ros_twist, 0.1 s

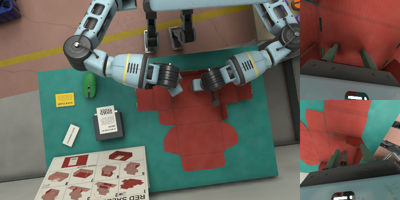R 488 -85 906, 1 19 -98, -93 -35 -8, 63. L 509 55 815, 1 0 -100, -3 -100 0, 71. Base. Camera 603 -208 1869, -6 2 -100, 13 99 1

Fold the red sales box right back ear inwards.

right_twist: {linear: {x: 0.082, y: -0.039, z: 0.002}, angular: {x: -0.09, y: -0.05, z: 0.71}}
right_gripper: {position: 0.069}
left_twist: {linear: {x: 0.000, y: 0.000, z: 0.000}, angular: {x: 0.00, y: 0.00, z: 0.00}}
left_gripper: {position: 0.070}
cmd_vel: {linear: {x: 0.000, y: 0.000}, angular: {z: 0.00}}
